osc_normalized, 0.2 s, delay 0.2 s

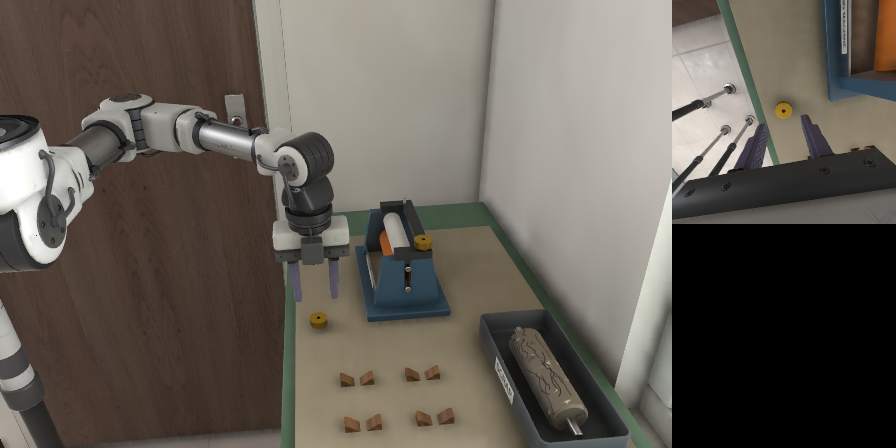R 604 71 85, 0 0 -100, 98 -21 0, 46. Base. Camera 463 -614 583, 22 85 -48, 96 -28 -5

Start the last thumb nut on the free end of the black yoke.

[-0.001, 0.000, -0.044, -0.001, -0.002, -0.010, 0.21, 0.000, 0.000, 0.000]
